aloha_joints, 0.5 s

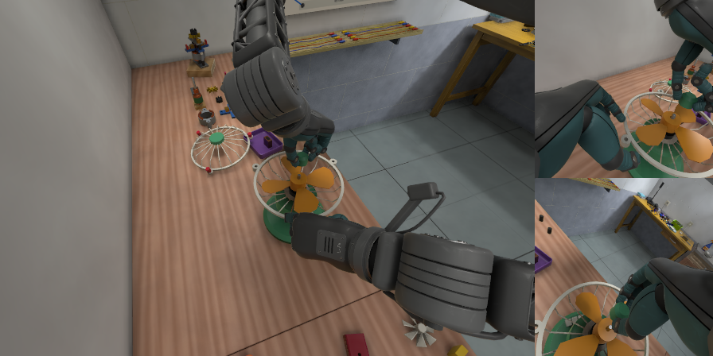R joints 71 11 -93 80 102 -105 -127, 388 -10 210, -1 -1 -100, -94 -34 1, 19, tips 15 30 124, 23 65 125, 6 63 125, -10 43 56. L joints 5 44 -29 111 74 -49 10, 420 108 175, -29 -57 -77, -90 44 1, 32, tips 15 -14 124, 15 -79 125, 6 -43 74, -10 -40 66. Torso joints 484. Base. Camera 568 296 560, -21 -61 -76, -94 34 -1
[0.084, 0.760, -0.508, 1.930, 1.287, -0.846, 0.167, 0.33, 0.015, -0.014, 0.124, 0.015, -0.079, 0.125, 0.006, -0.043, 0.074, -0.010, -0.040, 0.066, 1.234, 0.186, -1.618, 1.404, 1.772, -1.824, -2.216, 0.20, 0.015, 0.030, 0.124, 0.023, 0.065, 0.125, 0.006, 0.063, 0.125, -0.010, 0.043, 0.056, 0.484, 0.000, 0.000, 0.000]

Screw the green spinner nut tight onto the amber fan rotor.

[0.084, 0.760, -0.509, 1.929, 1.287, -0.847, 0.166, 0.33, 0.015, -0.014, 0.124, 0.016, -0.080, 0.125, 0.006, -0.043, 0.074, -0.010, -0.040, 0.066, 1.277, 0.109, -1.722, 1.331, 1.771, -1.805, -2.364, 0.04, 0.015, 0.046, 0.119, 0.022, 0.057, 0.123, 0.006, 0.055, 0.122, -0.010, 0.043, 0.056, 0.485, 0.000, 0.000, 0.000]
